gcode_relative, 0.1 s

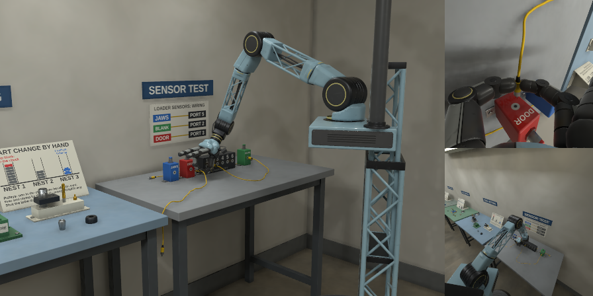R 752 -182 896, 32 56 -76, 36 67 65, 4, tips 0 -17 157, 30 126 156, 0 11 159, -30 126 156. Base. Camera 3 1891 1397, 28 -94 -17, -96 -29 0

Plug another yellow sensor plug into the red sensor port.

G91 G1 X2.5 Y-1.3 Z-1.0 A0.0 B0.0 C0.0 S0.0
